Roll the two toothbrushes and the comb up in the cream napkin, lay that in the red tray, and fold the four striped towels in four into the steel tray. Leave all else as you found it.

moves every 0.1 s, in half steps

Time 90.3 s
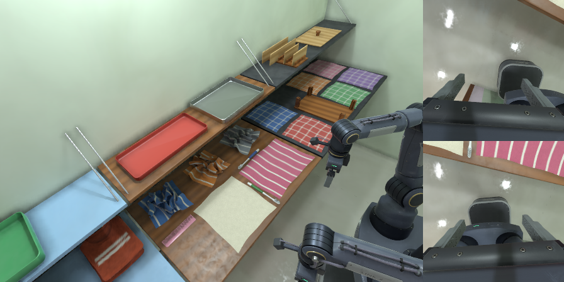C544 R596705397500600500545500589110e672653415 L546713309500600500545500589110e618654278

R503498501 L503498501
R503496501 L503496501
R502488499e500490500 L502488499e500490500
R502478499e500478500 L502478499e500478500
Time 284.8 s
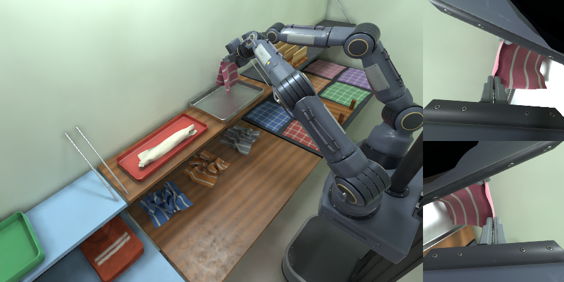C544 R513627528432552552472416547002e617593451 L499627513445552565548584474002e548602398

R502496496
hold
L502498496
hold
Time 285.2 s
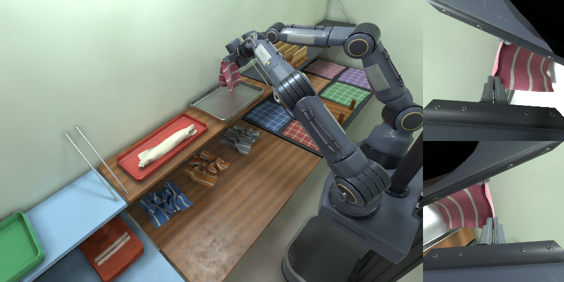C544 R513627528432552552472416547002e617593451 L499627513445552565548584474002e548602398

hold
hold
hold
L502498499
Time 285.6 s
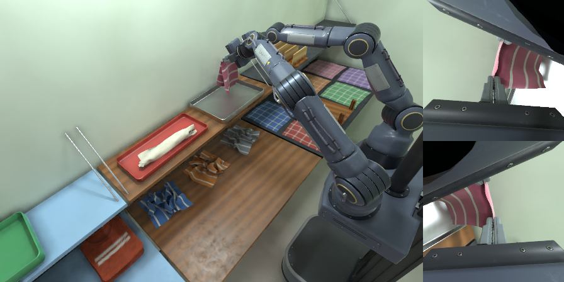C544 R513627528432552552472416547002e617593451 L499627513445552565548584474002e548602398

hold
hold
hold
hold
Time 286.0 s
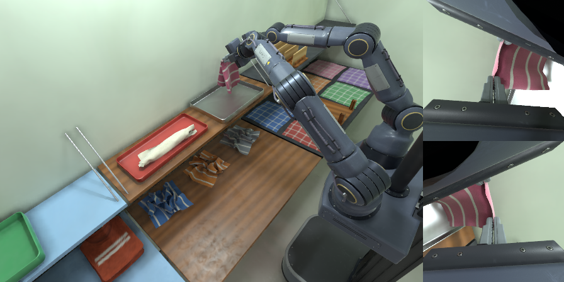C544 R513627528432552552472416547002e617593451 L499627513445552565548584474002e548602398

hold
hold
hold
hold
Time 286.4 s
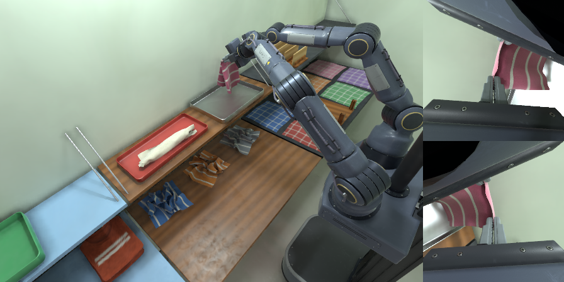C544 R513627528432552552472416547002e617593451 L499626513445552565548584474002e548602398

hold
hold
hold
hold
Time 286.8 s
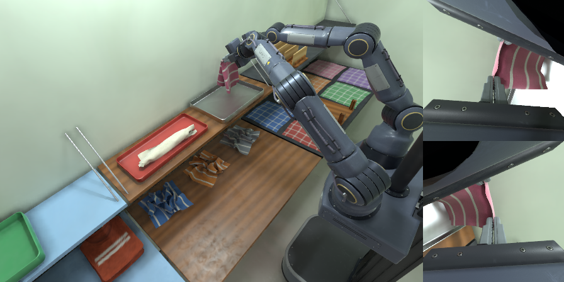C544 R513627528432552552472416547002e617593451 L499626513445552565548584474002e548602398

hold
hold
hold
hold
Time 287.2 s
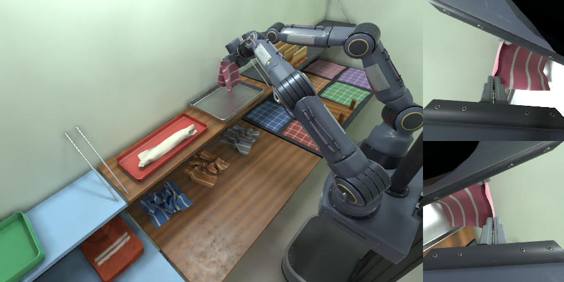C544 R513627528432552552472416547002e617593451 L499626513445552565548584474002e548602398

L501500497
R498508501501500502500 L498510501503500501500
R493518504502500503500 L495518503504500502500
R491524508504500502500 L491522508502500503500
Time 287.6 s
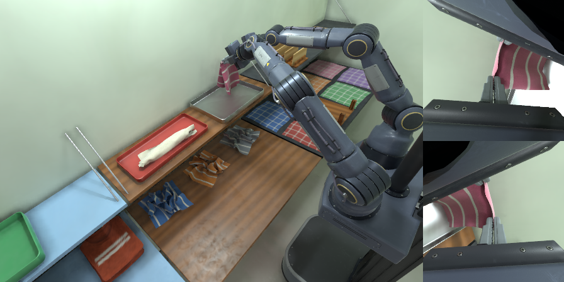C544 R512629529432551552473416547002e616593451 L498629514444551566548584475002e548603398

R489520512505500504500 L489518512503500505500
R483514518 L483512518
R476506522502502503500 L476508522504498502500
R470504528502502503500 L470506528504498502500
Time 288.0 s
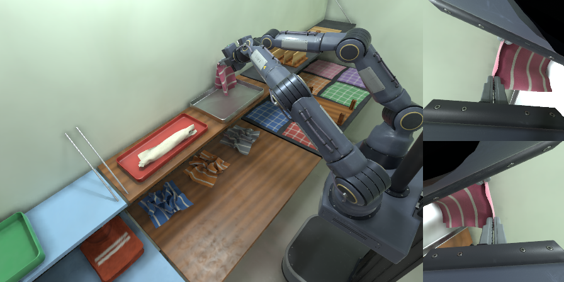C544 R508632533431549554475414545002e612597454 L493632518443548566546586477002e547607402

R469504529 L470504531
R475504525502500503500 L475504525502500503500
R483504515502500503500 L482504516502500503500
R497508502 L497508502
